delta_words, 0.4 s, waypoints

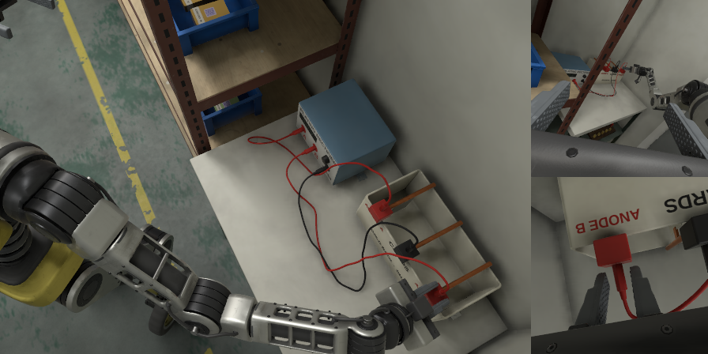R 321 858 105, 79 47 40, -45 -1 89, 26. L -466 631 598, 92 7 -38, -34 -32 -89, 110. Base. Camera 1027, -1 92 38, 100 1 0

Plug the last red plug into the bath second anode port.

R left 19 up 13 near 10 tipaway 0 L right 0 B500500500
